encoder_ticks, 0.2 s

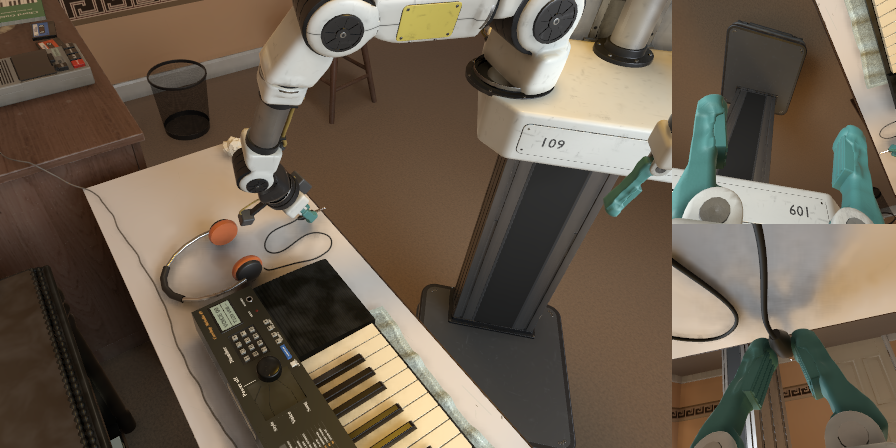R joints 61 80 -15 87 -1 44 -26, 84 -486 36, -43 35 -83, -65 -76 2, 11. L joints -38 9 1 116 0 54 38, 338 -43 383, 0 0 -100, 0 -100 0, 72. Torso joints 740. Camera 782 -302 735, -69 -12 -71, -21 98 3
2740,2957,1879,3033,2035,2548,1757,11,1618,2156,2054,3370,2047,2667,2485,72,740

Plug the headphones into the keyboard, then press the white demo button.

2739,2795,1908,3208,2070,2389,1760,0,1618,2155,2054,3370,2047,2667,2484,72,740
